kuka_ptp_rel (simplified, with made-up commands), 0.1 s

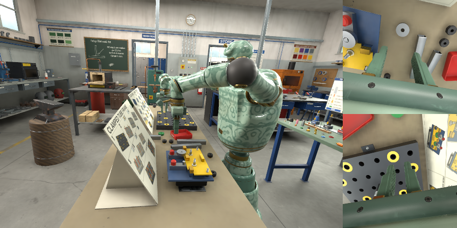R joints 99 34 -88 94 -127 113 113, 520 -156 985, 0 0 -100, 100 -1 0, 18. L joints 122 42 -118 107 130 -89 84, 476 210 986, -1 1 -100, -1 -100 -1, 46. Torso joints 302. Base. Camera 567 922 1264, -9 -96 -27, -100 8 5

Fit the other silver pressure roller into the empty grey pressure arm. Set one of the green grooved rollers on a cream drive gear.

R: PTP_REL {A1 0.05, A2 -0.23, A3 -0.04, A4 -0.13, A5 -0.04, A6 0.07, A7 0.06}
L: PTP_REL {A1 -0.06, A2 0.21, A3 0.00, A4 -0.01, A5 -0.06, A6 0.02, A7 -0.20}
SET_base({forward 7.7, left -29.6, turn_left -0.08})
